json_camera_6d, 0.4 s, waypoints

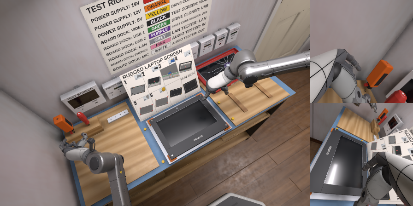R 302 -34 892, 21 48 85, -97 20 13, 71, tips 9 -10 133, 16 107 136, 6 47 80, -11 43 72. L -378 161 826, -34 -47 82, 92 -35 18, 44, tips 12 -10 131, 16 -92 133, 7 -47 80, -11 -44 72. Base. Camera 1726, -10 -52 -85
{"right": {"position": [0.302, -0.034, 0.892], "rotation": [0.105, 0.854, -0.509, -0.972, 0.197, 0.129], "gripper": 0.071, "thumb": [0.009, -0.010, 0.133], "index": [0.016, 0.107, 0.136], "middle": [0.006, 0.047, 0.080], "ring": [-0.011, 0.043, 0.072]}, "left": {"position": [-0.378, 0.161, 0.826], "rotation": [-0.203, -0.810, -0.550, 0.920, -0.350, 0.177], "gripper": 0.044, "thumb": [0.012, -0.010, 0.131], "index": [0.016, -0.092, 0.133], "middle": [0.007, -0.047, 0.080], "ring": [-0.011, -0.044, 0.072]}, "base": [0.000, 0.000, 0.000]}

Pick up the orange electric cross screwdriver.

{"right": {"position": [0.302, -0.036, 0.889], "rotation": [0.199, 0.841, -0.503, -0.953, 0.286, 0.101], "gripper": 0.070, "thumb": [0.009, -0.010, 0.133], "index": [0.016, 0.112, 0.134], "middle": [0.006, 0.047, 0.080], "ring": [-0.011, 0.043, 0.072]}, "left": {"position": [-0.409, 0.162, 0.827], "rotation": [-0.266, -0.734, -0.624, 0.867, -0.466, 0.178], "gripper": 0.044, "thumb": [0.012, -0.010, 0.131], "index": [0.016, -0.092, 0.133], "middle": [0.007, -0.047, 0.080], "ring": [-0.011, -0.043, 0.072]}, "base": [0.000, 0.000, 0.000]}
